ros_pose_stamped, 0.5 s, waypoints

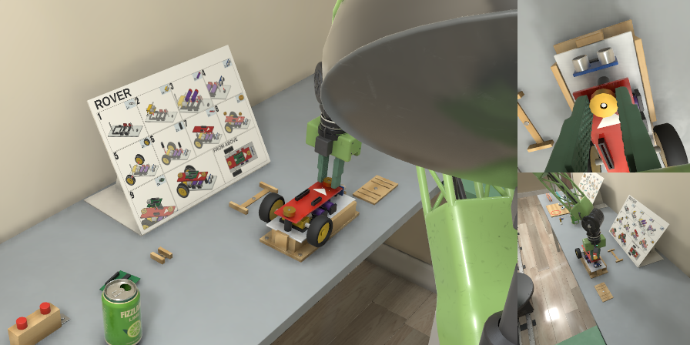R 889 -124 886, 0 0 -100, -87 -50 0, 25. Base. Camera -384 533 1794, 79 -31 -53, -34 -94 4
pose: {position: {x: 0.8892, y: -0.1236, z: 0.8864}, orientation: {x: -0.865, y: 0.501, z: 0.001, w: 0.001}}
gripper: {position: 0.0250}
base: {forward: 0.0000, left: 0.0000, turn_left: 0.000}

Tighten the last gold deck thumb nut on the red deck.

pose: {position: {x: 0.8893, y: -0.1235, z: 0.8863}, orientation: {x: -0.603, y: 0.798, z: 0.003, w: 0.000}}
gripper: {position: 0.0002}
